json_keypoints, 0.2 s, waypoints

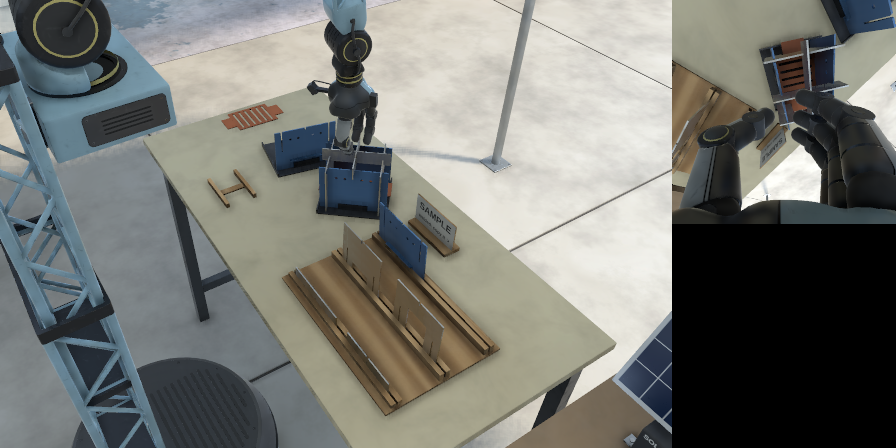R 624 -8 1080, 10 7 -99, 83 55 12, 24, tips 0 -25 175, 30 23 178, 0 23 178, -30 23 178. Camera -106 -1020 1940, 41 61 -67, 83 -56 0
{"arm": {"points": [611.9, -16.0, 1199.3, 606.0, -20.2, 1077.5, 642.7, 4.1, 1083.0], "thumb": [0.0, -25.1, 175.5], "index": [30.3, 23.1, 177.8], "middle": [0.0, 22.6, 177.7], "ring": [-30.3, 22.9, 177.7]}}

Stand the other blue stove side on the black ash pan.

{"arm": {"points": [610.2, -78.5, 1196.3, 601.5, -82.4, 1074.6, 642.5, -66.6, 1079.2], "thumb": [0.0, -25.4, 175.4], "index": [30.3, 22.5, 177.7], "middle": [0.0, 22.7, 177.7], "ring": [-30.3, 23.0, 177.7]}}
